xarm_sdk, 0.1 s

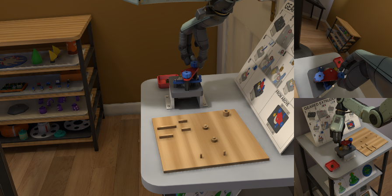R 573 -62 125, 1 1 -100, -28 96 1, 22, tips 20 35 149, 31 78 150, 8 76 150, -13 48 79. Camera 193 -927 483, 22 86 -45, 96 -28 -7
arm.set_servo_cartesian([572.6, -62.0, 124.8, 179.6, 0.4, -163.6])
arm.set_gripper_position(165)
arm.move_thumb(19.8, 35.2, 148.8)
arm.move_index(31.0, 77.5, 149.8)
arm.move_middle(8.2, 75.8, 150.1)
arm.move_ring(-13.4, 48.3, 79.4)

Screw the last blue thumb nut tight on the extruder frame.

arm.set_servo_cartesian([571.4, -61.8, 125.0, 179.7, -0.2, -163.5])
arm.set_gripper_position(104)
arm.move_thumb(19.8, 39.2, 148.8)
arm.move_index(31.0, 72.5, 149.8)
arm.move_middle(8.2, 69.8, 150.1)
arm.move_ring(-13.5, 48.3, 79.5)
